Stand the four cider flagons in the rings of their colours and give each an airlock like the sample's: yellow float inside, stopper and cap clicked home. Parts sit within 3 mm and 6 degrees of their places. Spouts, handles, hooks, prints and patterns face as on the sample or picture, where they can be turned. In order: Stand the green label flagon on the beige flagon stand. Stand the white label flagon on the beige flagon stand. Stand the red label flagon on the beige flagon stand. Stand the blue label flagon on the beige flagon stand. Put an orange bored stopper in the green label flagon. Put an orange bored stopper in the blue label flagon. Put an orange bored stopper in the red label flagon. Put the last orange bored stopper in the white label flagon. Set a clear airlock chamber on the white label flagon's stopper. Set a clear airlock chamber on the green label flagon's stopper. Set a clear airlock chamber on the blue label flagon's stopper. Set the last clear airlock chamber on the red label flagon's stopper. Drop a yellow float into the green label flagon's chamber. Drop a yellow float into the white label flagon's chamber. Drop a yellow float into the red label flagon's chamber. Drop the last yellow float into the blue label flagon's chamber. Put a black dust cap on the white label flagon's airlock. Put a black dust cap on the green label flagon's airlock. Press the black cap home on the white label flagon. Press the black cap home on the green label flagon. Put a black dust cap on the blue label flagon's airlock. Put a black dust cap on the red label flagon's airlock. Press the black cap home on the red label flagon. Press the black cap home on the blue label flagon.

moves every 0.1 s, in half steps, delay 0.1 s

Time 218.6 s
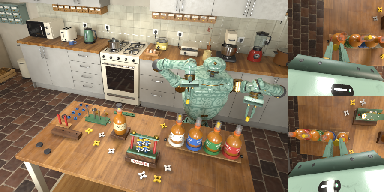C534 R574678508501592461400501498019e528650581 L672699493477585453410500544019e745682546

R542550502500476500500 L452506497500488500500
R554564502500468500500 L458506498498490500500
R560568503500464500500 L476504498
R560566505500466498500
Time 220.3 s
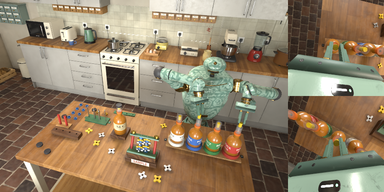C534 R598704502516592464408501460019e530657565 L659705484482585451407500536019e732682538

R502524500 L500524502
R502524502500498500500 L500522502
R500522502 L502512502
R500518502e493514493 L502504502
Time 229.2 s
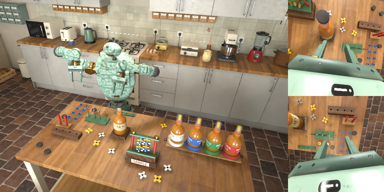C534 R368692586501592461400500498057e316656656 L451701561481585451407500536057e524680615

B497492500
B498495500
hold
hold
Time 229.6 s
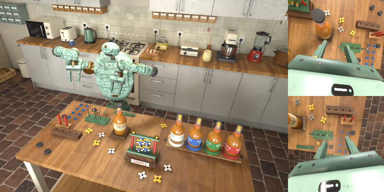C534 R364692587501592461400500498057e312656658 L447701562481585451407500536057e520680616

L502500500
hold
hold
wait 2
R494514501500506500500 L490510511500504500500
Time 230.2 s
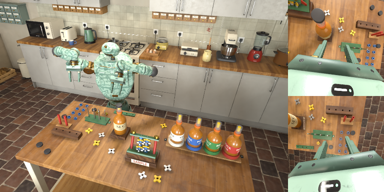C534 R364692587501592461400500498057e312656658 L447701562481585451407500536057e520680616

R486534502500514500500 L478524523500508500500
R476554500500520500500 L464542535502512498500
R468570499500526500500 L453554543502514498500
R464580501500532500500 L446562550502516500500
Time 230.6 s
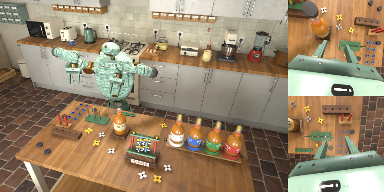C534 R361699587497592461400500507057e310658658 L443707566479586453409501541057e519683615

R462586500500534500500 L443566554504518501500
R464586501498534500500e483530489 L445566556504520499500
R461586502498534500500e486532486 L445566556502520498500
R461586502500534500500e488528484 L443568556502518498500
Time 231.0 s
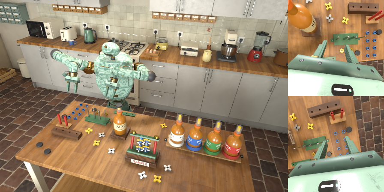C534 R353718587487592463405500532057e307663656 L430722577474587458415500553057e515690611

R463586503500534500500 L443566554504518499500
R464586501500534500500 L443566556504520499500
R462586500500534500500 L445566556502520498500
R463584503500534500500 L445566554502520500500
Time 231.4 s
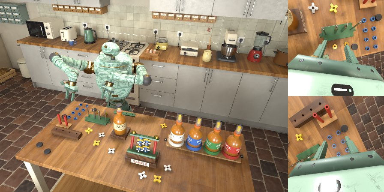C534 R344738586478592468417500556057e305669652 L417737589470588464424500565057e506698608

R463586503500534500500e498532471 L443568556502520500500
R465580501498532500500 L445566554502518498500
R467574501498530500500 L445566556502518498500
R477554503500522500500 L448560553502518498500
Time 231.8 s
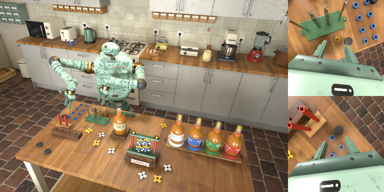C534 R336758586470592475435500576057e305675646 L405752601466589470434500575057e495707606

R486534502500514500500 L455554546502516498500
R494516501 L466542537502512500500
R498504500500502500500 L478528525500508500500
L490512513500504500500
